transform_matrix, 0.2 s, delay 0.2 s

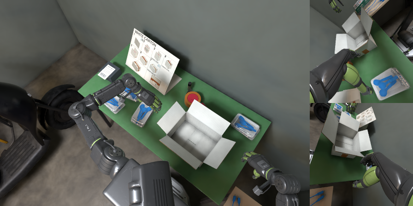R 422 -266 269, 0 1 -100, 48 88 1, 68, tips 15 4 126, 21 86 126, 4 88 125, -13 91 122, -28 92 108. L 403 348 207, 8 6 -100, -12 99 5, 96, tips 15 20 118, 21 -112 122, 4 -114 121, -13 -115 118, -28 -112 97. Base. Camera 47 -91 1311, 32 34 -89, 63 -77 -7
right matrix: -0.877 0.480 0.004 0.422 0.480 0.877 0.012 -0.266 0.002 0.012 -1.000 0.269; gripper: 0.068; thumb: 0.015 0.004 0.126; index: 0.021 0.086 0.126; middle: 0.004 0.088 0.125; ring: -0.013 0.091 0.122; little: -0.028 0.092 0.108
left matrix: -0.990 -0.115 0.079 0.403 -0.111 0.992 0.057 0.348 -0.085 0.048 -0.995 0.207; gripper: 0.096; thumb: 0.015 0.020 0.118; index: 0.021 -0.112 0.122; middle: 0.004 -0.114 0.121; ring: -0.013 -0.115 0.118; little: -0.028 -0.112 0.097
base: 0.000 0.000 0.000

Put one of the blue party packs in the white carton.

right matrix: -0.866 0.500 0.002 0.421 0.500 0.866 0.007 -0.274 0.002 0.008 -1.000 0.269; gripper: 0.067; thumb: 0.015 0.004 0.124; index: 0.021 0.090 0.126; middle: 0.004 0.090 0.125; little: -0.028 0.093 0.108
left matrix: -0.983 -0.153 0.106 0.403 -0.144 0.986 0.088 0.398 -0.117 0.071 -0.991 0.138; index: 0.022 -0.116 0.118; middle: 0.004 -0.114 0.120
